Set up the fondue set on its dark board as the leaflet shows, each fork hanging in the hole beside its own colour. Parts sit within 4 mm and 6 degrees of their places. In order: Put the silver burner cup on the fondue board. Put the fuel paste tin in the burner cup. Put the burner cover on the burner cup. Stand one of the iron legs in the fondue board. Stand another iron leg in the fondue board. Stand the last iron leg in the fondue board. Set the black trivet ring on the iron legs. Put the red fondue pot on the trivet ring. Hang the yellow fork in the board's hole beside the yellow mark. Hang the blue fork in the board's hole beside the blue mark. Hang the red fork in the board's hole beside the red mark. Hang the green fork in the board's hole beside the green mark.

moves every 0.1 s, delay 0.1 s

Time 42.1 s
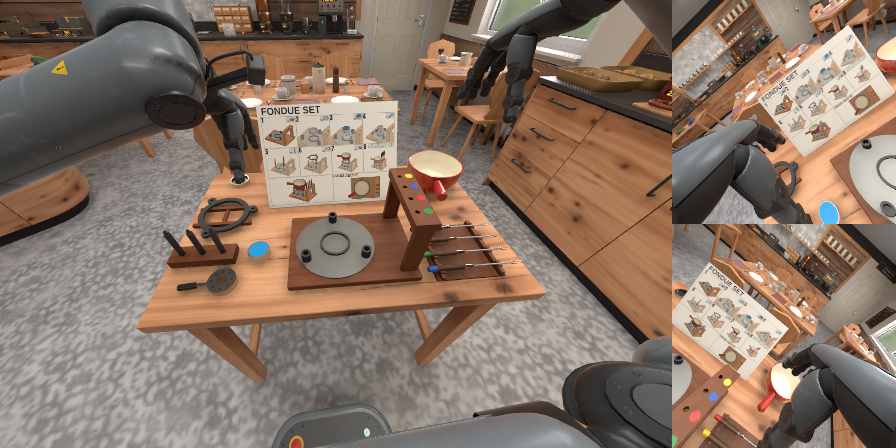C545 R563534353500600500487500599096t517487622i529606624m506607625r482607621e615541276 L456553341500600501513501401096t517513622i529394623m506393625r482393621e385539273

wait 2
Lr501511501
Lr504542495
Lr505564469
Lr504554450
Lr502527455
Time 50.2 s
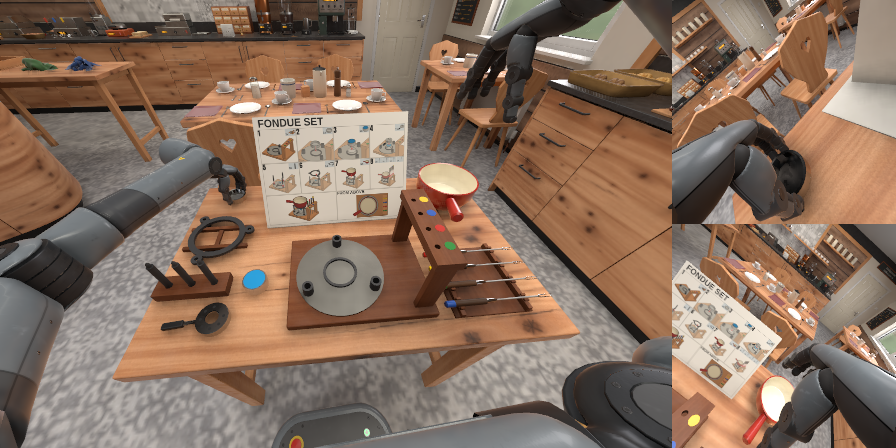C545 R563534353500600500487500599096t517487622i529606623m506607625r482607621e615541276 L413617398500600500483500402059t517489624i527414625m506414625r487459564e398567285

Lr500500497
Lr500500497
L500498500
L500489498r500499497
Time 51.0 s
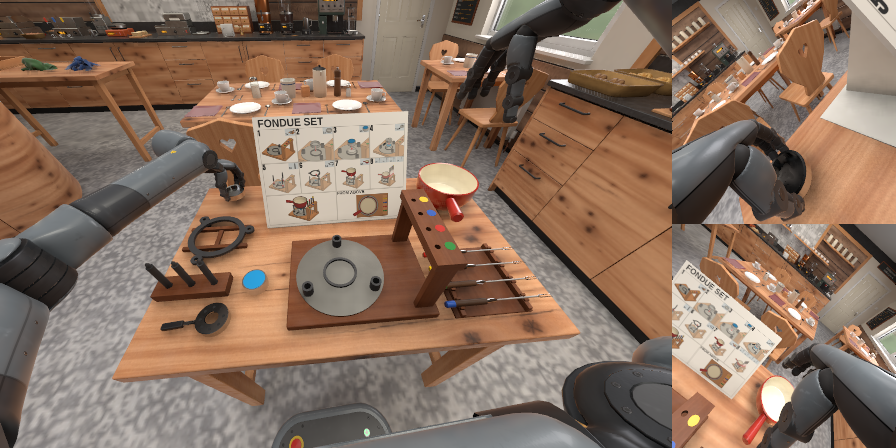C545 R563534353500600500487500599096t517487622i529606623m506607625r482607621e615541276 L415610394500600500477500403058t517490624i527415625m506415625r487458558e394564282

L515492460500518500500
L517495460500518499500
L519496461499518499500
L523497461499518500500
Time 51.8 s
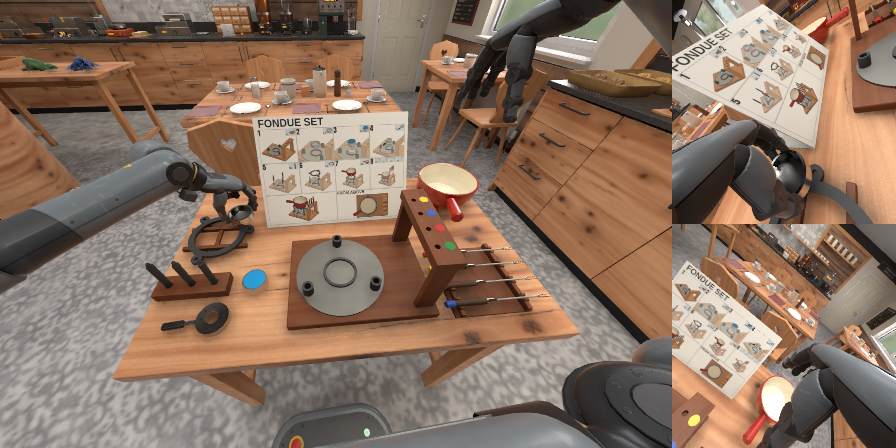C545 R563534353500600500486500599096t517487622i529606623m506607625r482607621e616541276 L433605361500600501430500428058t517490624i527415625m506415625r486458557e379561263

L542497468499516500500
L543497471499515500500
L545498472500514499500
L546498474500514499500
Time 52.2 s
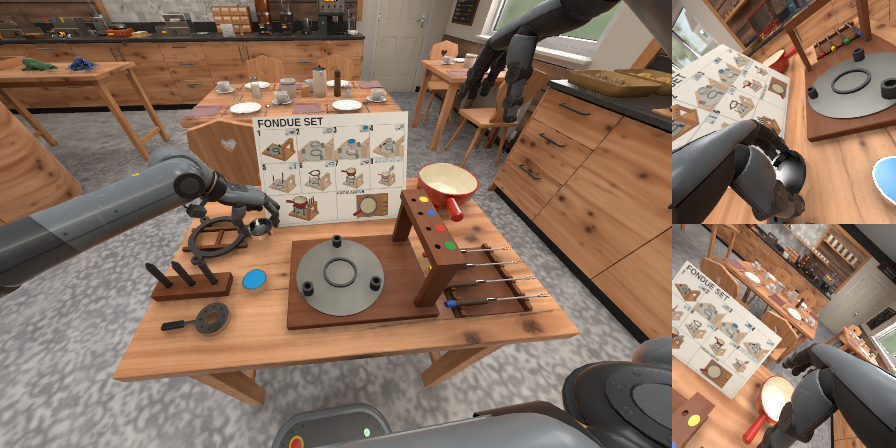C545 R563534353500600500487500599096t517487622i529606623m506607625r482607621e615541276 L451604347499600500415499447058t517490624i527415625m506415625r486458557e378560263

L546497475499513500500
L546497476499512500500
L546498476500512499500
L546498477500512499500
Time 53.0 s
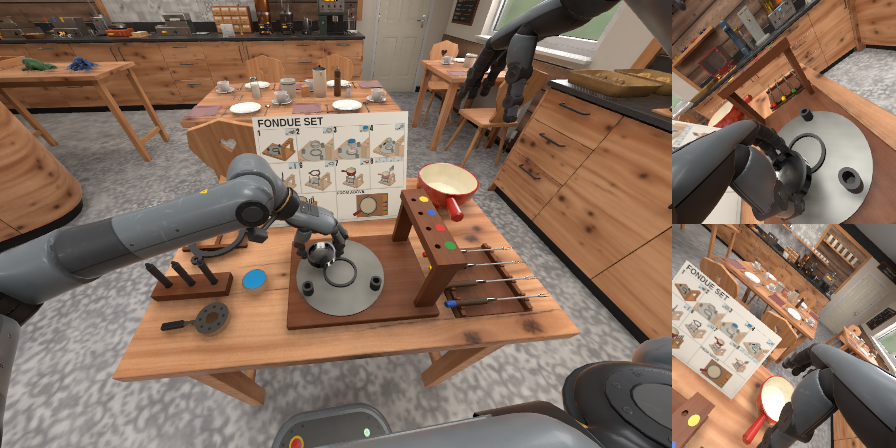C545 R563534353500600500487500599096t517487622i529606623m506607625r482607621e615541276 L491603325499600500401499483058t517490624i527415625m506415625r486458557e391566279

L516508491500504500500
L507506496500502500500
hold
L500500500500500499500
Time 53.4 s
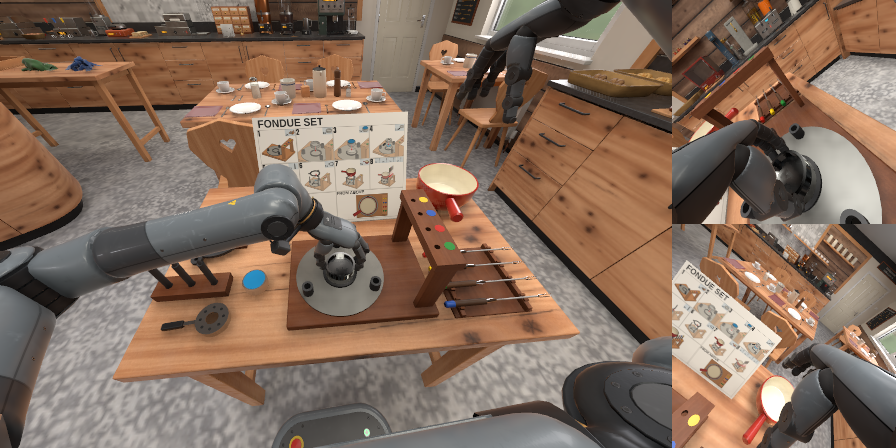C545 R563534353500600500486500599096t517487622i529606623m506607625r482607621e615541276 L500606321499600500400499491058t517490624i527415625m506415625r486458557e396568283

hold
hold
L499504501
L499508501500500499500
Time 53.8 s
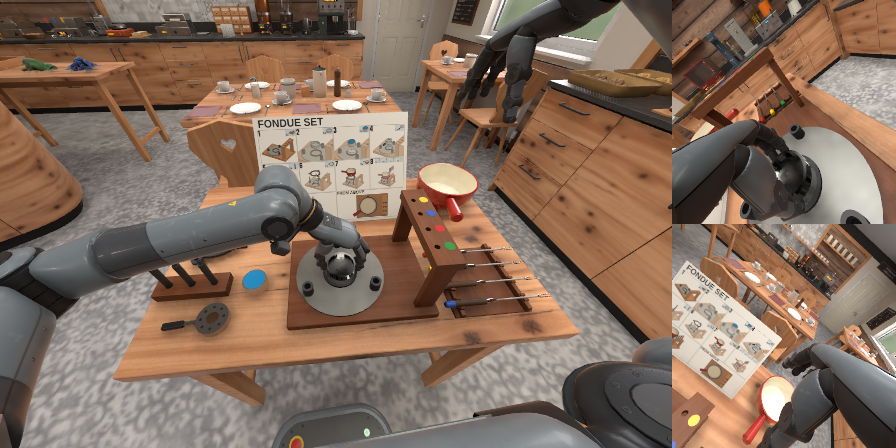C545 R563534353500600500487500599096t517487622i529606623m506607625r482607621e615541276 L500606321500600500400500492058t517490624i527415625m506415625r486458557e396569283

L500507500
L500505500
L500505500
L500506500
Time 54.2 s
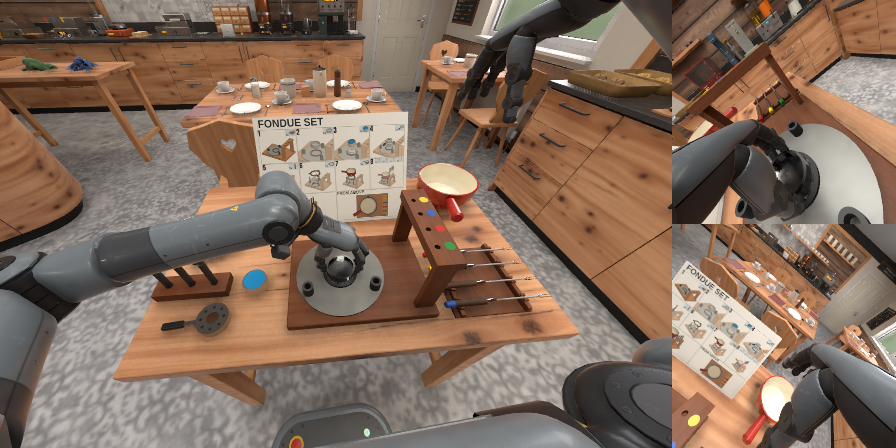C545 R563534353500600500487500599096t517487622i529606623m506607625r482607621e616541276 L500609321501600500400501492058t517490624i527415625m506415625r486458557e396570282

L500504500
hold
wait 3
Lt500492500i500504500m500504500
Lt500501500i500501500m500501500
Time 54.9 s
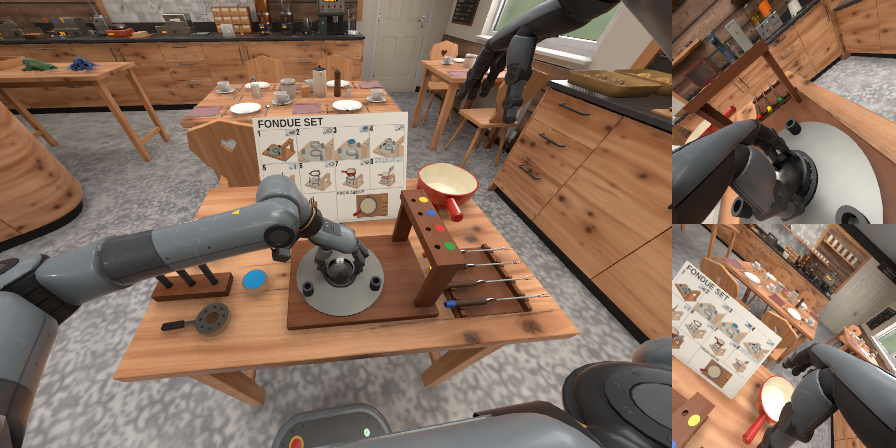C545 R563534353500600500487500599096t517487622i529606623m506607625r482607621e615541276 L500611321501600500400501492058t517490624i527415625m506415625r486458557e395571282

Li500499500m500499500
Lt500501500i500498500m500498500
Lt500501500i500497500m500497500
Lt500502500i500497500m500496500
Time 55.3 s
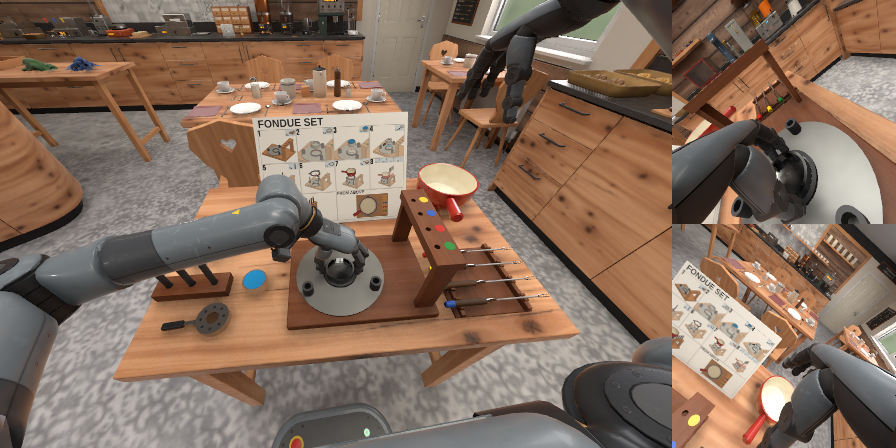C545 R563534353500600500487500599096t517487622i529606623m506607625r482607621e616541276 L500611321501600500400501492062t517493624i527414625m506414624r486458557e395571282

Lt500502500i500497500m500495500
Li500499500m500495500
L500500500m500498500
Li500501500
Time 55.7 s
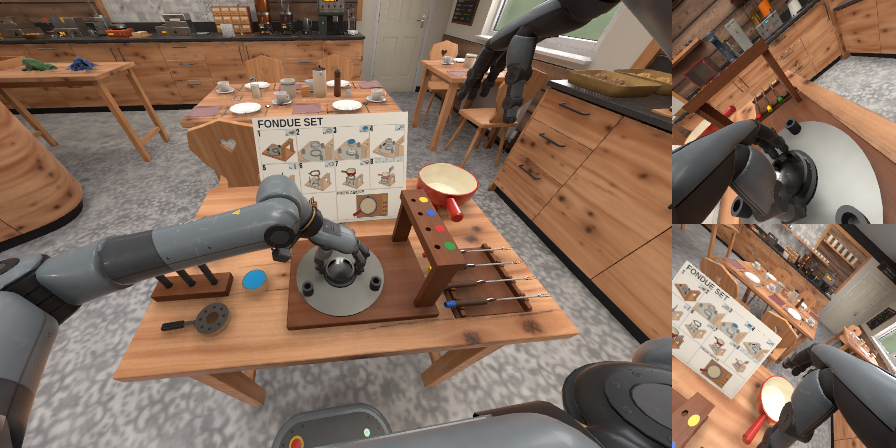C545 R563534353500600500487500599096t517487622i529606623m506607625r482607621e615541276 L500611321501600500400501492068t517494624i527411625m506409624r486458557e395571282

Lm500501500
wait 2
L500489500
L497478501500499500500
L483474505500496500500t500501500r500501504
L468477510500492500500t500500499i500499500r500502510
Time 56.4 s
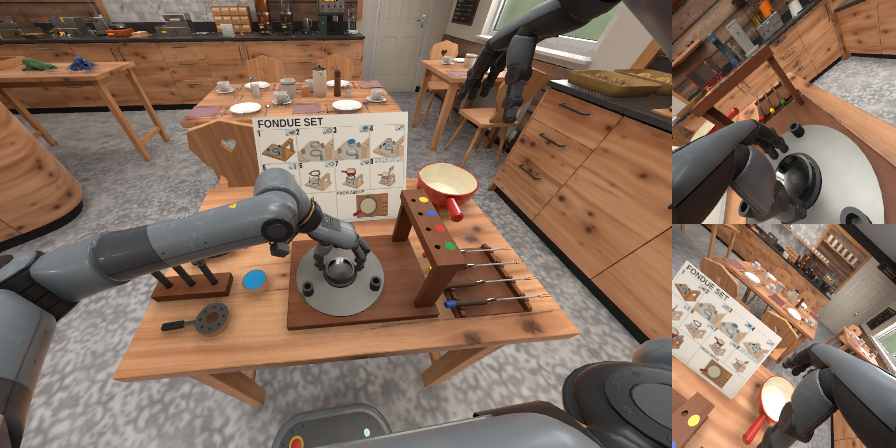C545 R563534353500600500487500599096t517487622i529606623m506607625r482607621e615541276 L500606321501600500400501491067t517495624i527412625m506410624r486458557e395569282

L458484513499489500500t500501500m500501500r500501506
L453491515499488500500r500500506
L451494516500488501500r500500502e476486472
L451495516500487501500e479485472
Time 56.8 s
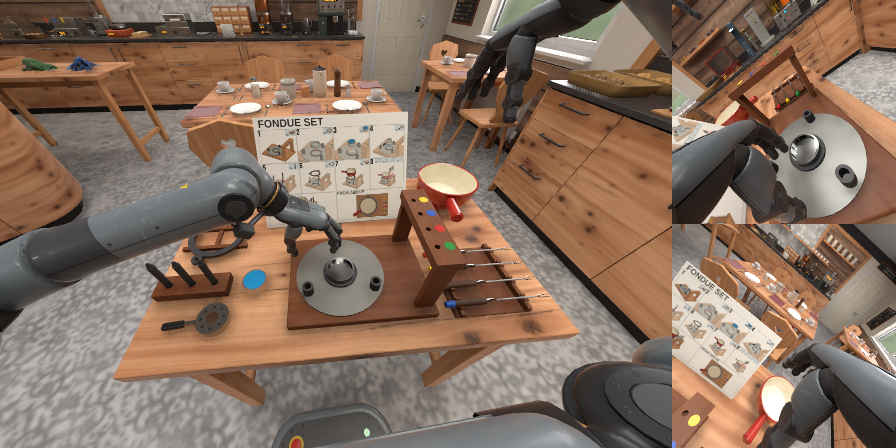C545 R563534353500600500486500599096t517487622i529606623m506607625r482607621e616541276 L483599327501600500403501476068t517496624i527411625m506410624r487459564e385564273

L452495516500487500500e483488473
L452496516500488500500e485488474
L451497517500488501500
L452496517500487501500
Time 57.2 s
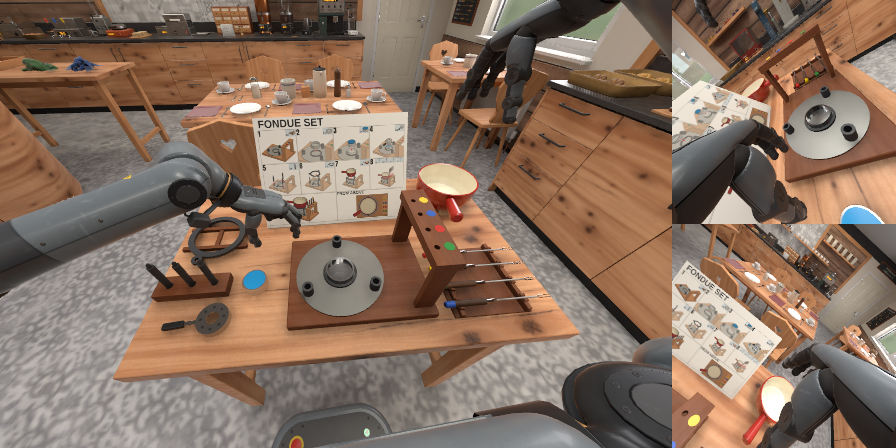C545 R563534353500600500486500599096t517487622i529606623m506607625r482607621e615541276 L461597334501600500409501458069t517496624i527411625m506411624r487459566e377558260

L454496515499488501500
L457496514500489501500
L467498511500492500500
L478498507500494500500
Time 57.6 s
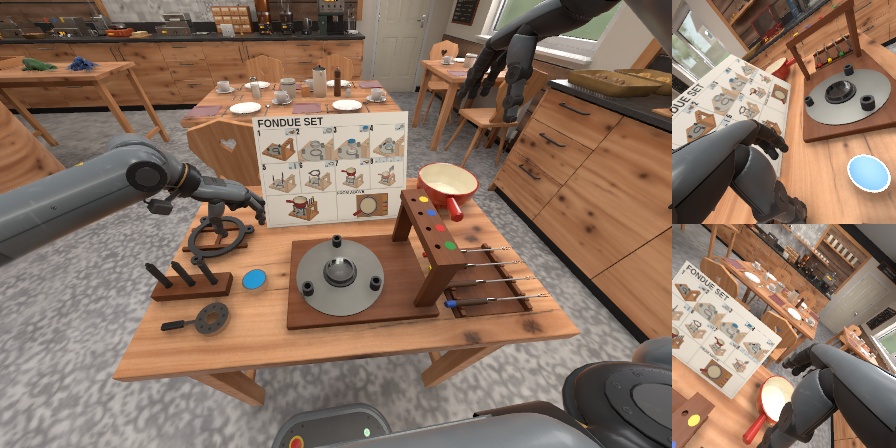C545 R563534353500600500487500599096t517487622i529606623m506607625r482607621e615541276 L441595341501600500419501442069t517496624i527411625m506411624r487459566e373553252

L490499503
L497500501
L500500500
hold
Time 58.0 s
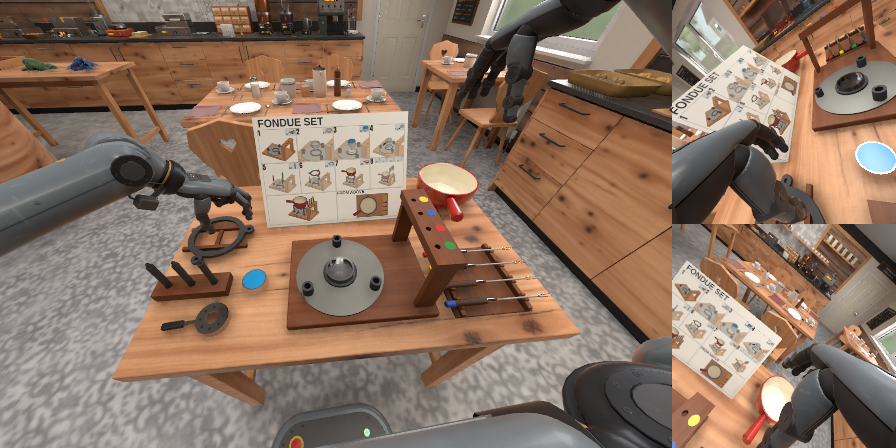C545 R563534353500600500487500599096t517487622i529606623m506607625r482607621e615541276 L435594343501600500422501438069t517496624i527411625m506411624r487459566e373553250

B499500499
B492500495
B480500486
B466501474
R503497494 L502497496 B454502464
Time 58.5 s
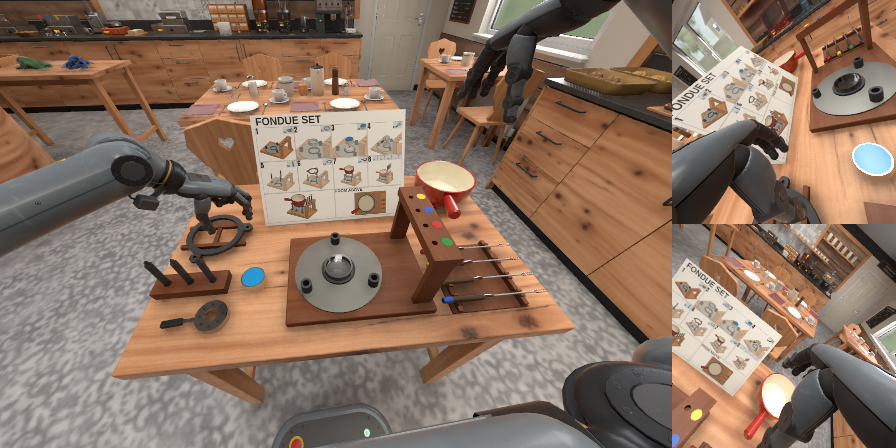C546 R563534353500600499487501599096t517487622i529606623m506607625r482607621e616541274 L435595342501600500422500438069t517496624i527411625m506411624r487459566e373552249

B446502460
B441502460
B441502460
L499500500 B445502461
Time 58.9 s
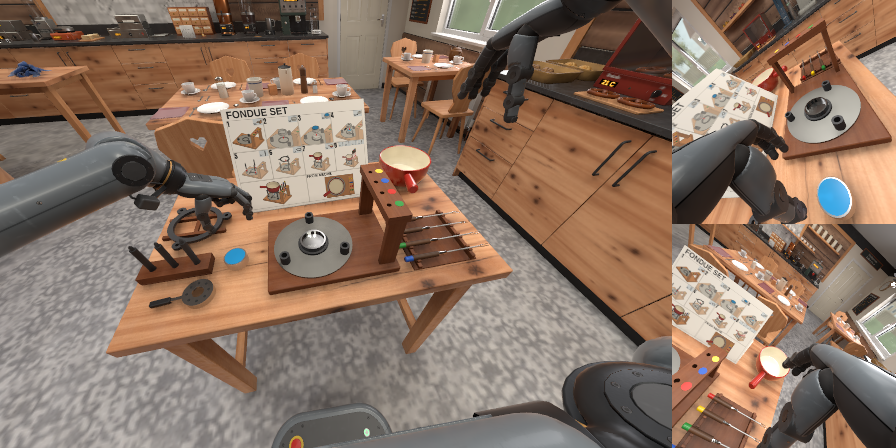C545 R563534353500600500486500599096t517487622i529606623m506607625r482607621e615541276 L435594343500600500422500438069t517496624i527411625m506411624r487459566e372553251

B453502467
B464501475
B477501485
R497502504 L497503503 B490500495
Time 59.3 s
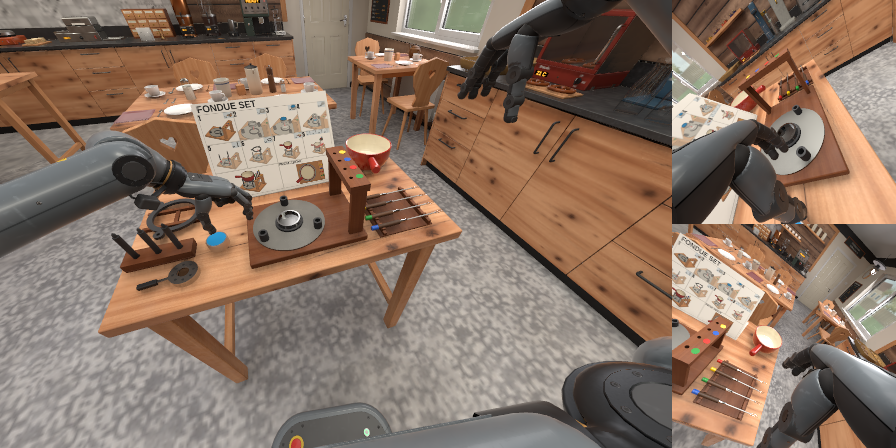C545 R563533353500600501487499599096t517487622i529606623m506607625r482607621e615541277 L435593343500600501422501438069t517496624i527411625m506411624r487459566e372553252

hold
R498501503
hold
hold
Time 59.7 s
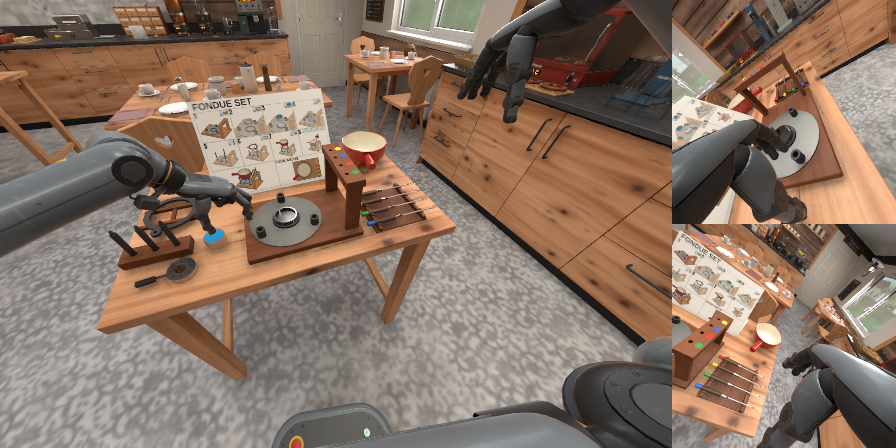C545 R563534353500600500486500599096t517487622i529606623m506607625r482607621e616541275 L435594343501600500422501438069t517496624i527411625m506411624r487459566e373553250

hold
hold
hold
hold
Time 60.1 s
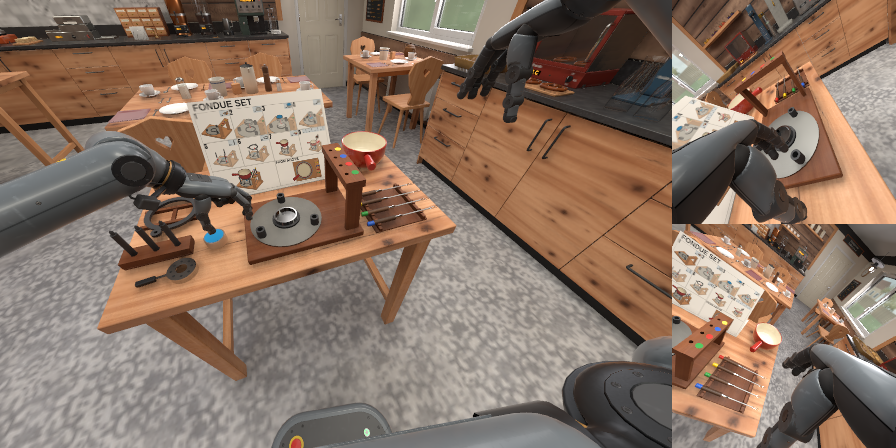C545 R563534353500600500487500599096t517487622i529606623m506607625r482607621e615541276 L435594343501600500422501438069t517496624i527411625m506411624r487459566e373553250

hold
L493504502500498500500
L484510506500496500500
L476516509500494500500
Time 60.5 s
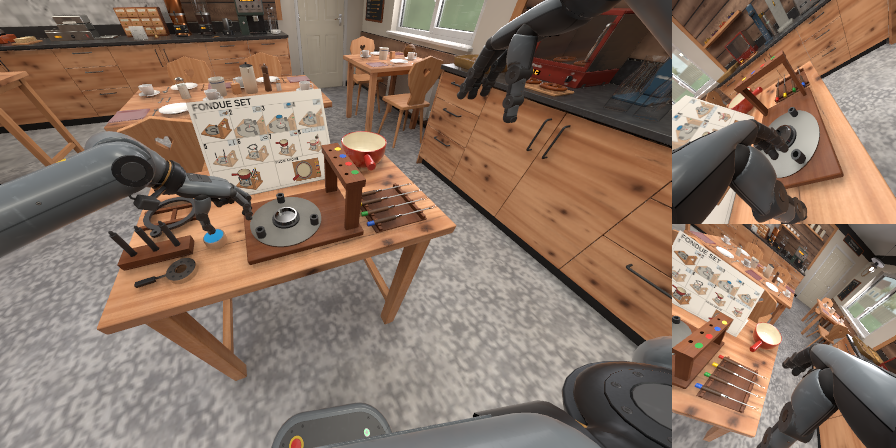C545 R563534353500600500487500599096t517487622i529606623m506607625r482607621e615541276 L434595343501600500423501437069t517496624i527411625m506411624r487459566e373553250

L470519511500492500500
L469519512500492501500
L472518511500492501500
L479514509500494500500
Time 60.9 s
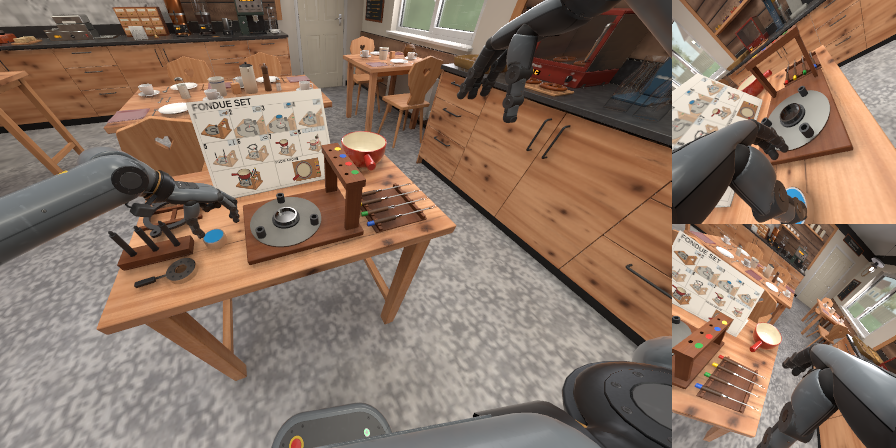C545 R563534353500600500487500599096t517487622i529606623m506607625r482607621e615541276 L422602348500600500430500429069t517496624i527411625m506411624r487459566e372555248

L485510506500496500500
L492505502
L498501500
hold
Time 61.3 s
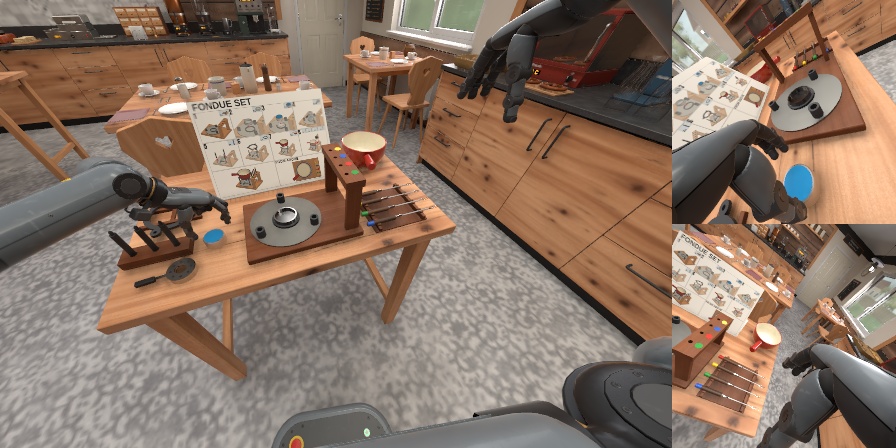C545 R563534353500600500487500599096t517487622i529606623m506607625r482607621e615541276 L415607350500600500434500424069t517496624i527411625m506411624r487459566e372556248

hold
hold
L500508498
L499515497
L499517498
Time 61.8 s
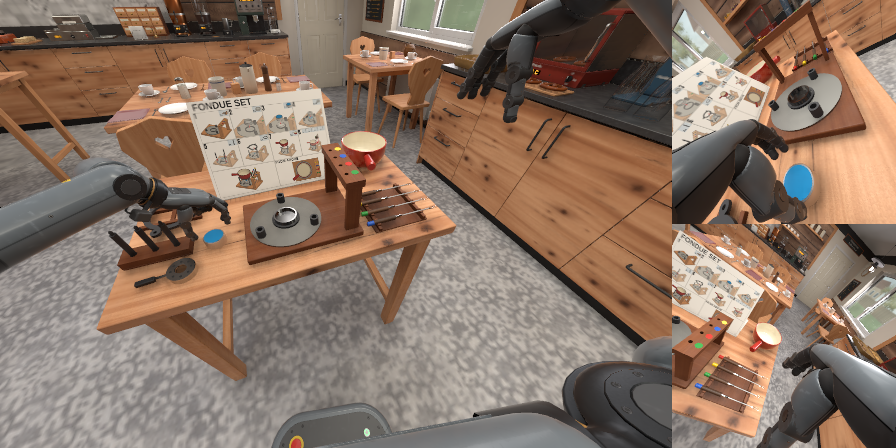C545 R563534353500600500487500599096t517487622i529606623m506607625r482607621e615541276 L415608350500600500434500424069t517496624i527411625m506411624r487459566e372556248

L500515499
L501509499
hold
L500500500
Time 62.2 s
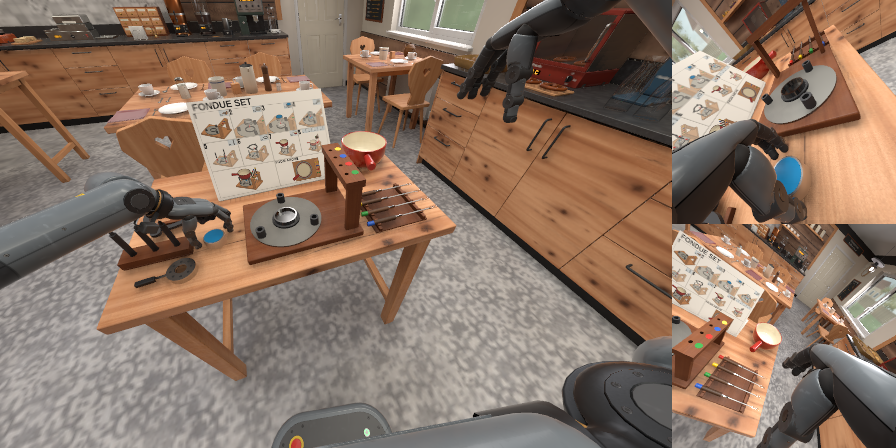C545 R563534353500600500487500599096t517487622i529606623m506607625r482607621e615541276 L415614350500600500434500424069t517496624i527411625m506411624r487459566e372559247

Lt500498500i500501500m500503500
Lt500496500i500503500m500505500
Lt500496500m500505500
Lt500496500i500503500m500505500
Lt500496500i500504500m500505500
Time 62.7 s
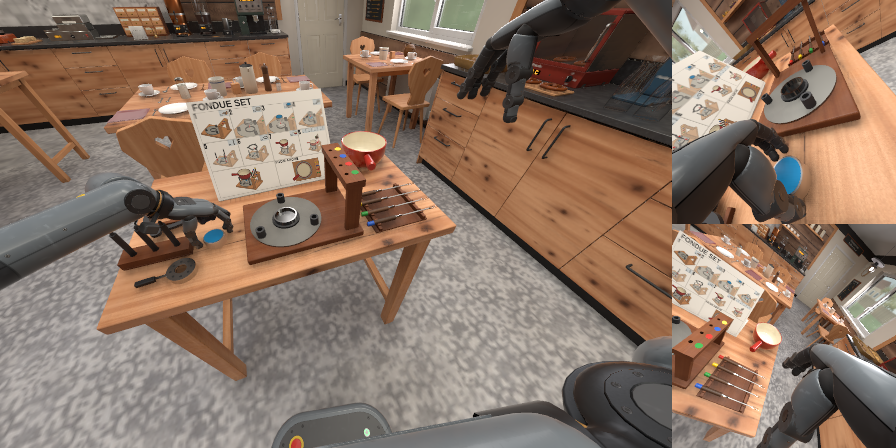C545 R563534353500600500487500599096t517487622i529606623m506607625r482607621e615541276 L415615350500600500434500424063t517493624i527413625m506415625r487459566e372559247

Lt500496500m500505500
Lt500496500i500504500m500505500
Lt500496500i500504500m500505500
Lt500501500i500504500m500501500
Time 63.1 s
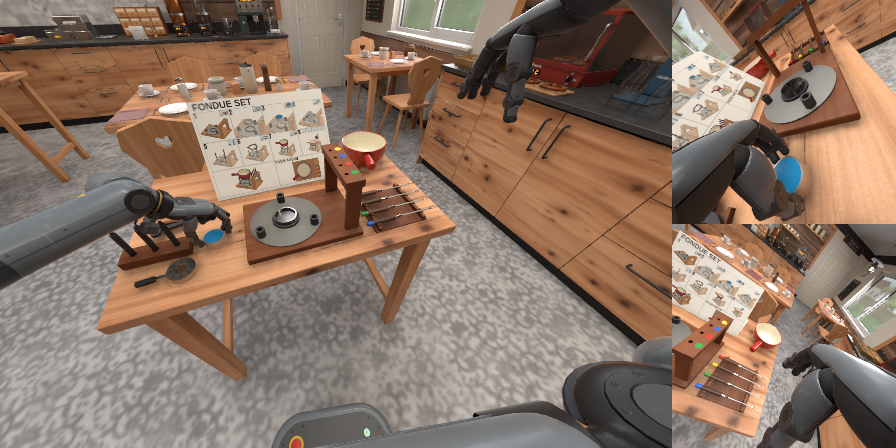C545 R563534353500600500487500599096t517487622i529606623m506607625r482607621e615541276 L415615350500600500434500424054t517489624i527417625m506420625r487459566e372559247

Li500505500m500499500
Li500505500
Li499506500
Lt500497500i500501500m500502500
